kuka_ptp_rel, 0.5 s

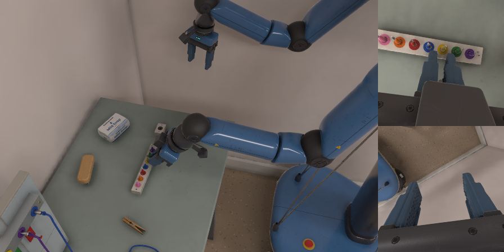R joints -11 31 87 2 -112 121, 607 -112 119, 8 4 -100, 94 -33 6, 60. L joints 8 15 90 5 -69 -8, 650 275 39, 58 -1 -81, -1 -100 0, 13. Torso joints 656. Camera 357 895 955, 19 -63 -75, -97 -26 -2

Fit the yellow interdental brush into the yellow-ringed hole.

R: PTP_REL {A1 0.03, A2 0.12, A3 -0.32, A4 0.01, A5 0.14, A6 -0.02}
L: PTP_REL {A1 5.34, A2 -10.92, A3 21.21, A4 4.66, A5 -1.93, A6 -4.53}
L: GRIP(60.3)
